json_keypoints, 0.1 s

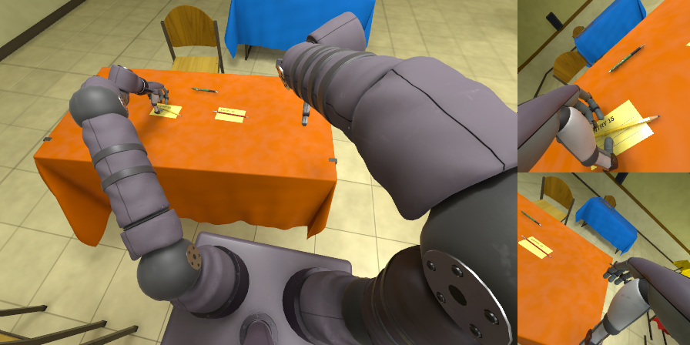R 532 -27 277, 0 0 -100, 100 0 0, 114, tips 15 -24 137, 21 109 141, 4 109 141, -13 110 136, -28 111 118. L 697 583 14, 0 0 -100, -100 0 0, 20, tips 15 -16 124, 15 -66 125, 7 -35 80, -9 -32 70, -22 -32 62. Camera 39 15 696, 51 10 -86, 19 -98 0
{"right": {"points": [532.3, -26.8, 396.8, 465.1, -27.0, 276.9, 599.3, -27.1, 276.7], "thumb": [15.1, -24.4, 137.4], "index": [21.0, 109.2, 140.6], "middle": [3.9, 109.5, 140.5], "ring": [-12.5, 110.0, 135.9], "little": [-28.1, 111.1, 118.1]}, "left": {"points": [697.2, 582.7, 134.4, 677.4, 582.7, 14.4, 717.2, 582.6, 14.4], "thumb": [15.2, -15.9, 123.5], "index": [14.9, -66.2, 124.7], "middle": [6.9, -35.3, 79.8], "ring": [-8.9, -32.2, 69.9], "little": [-22.4, -31.8, 62.4]}}

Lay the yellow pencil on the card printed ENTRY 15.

{"right": {"points": [532.2, -26.8, 396.7, 465.1, -27.0, 276.7, 599.3, -27.0, 276.7]}, "left": {"points": [685.6, 586.7, 173.4, 659.1, 586.7, 53.5, 712.1, 586.6, 53.4], "thumb": [15.1, -8.0, 125.7], "index": [15.0, -75.5, 126.7], "middle": [6.5, -35.3, 79.1], "ring": [-8.8, -32.2, 70.0], "little": [-22.4, -31.6, 62.2]}}
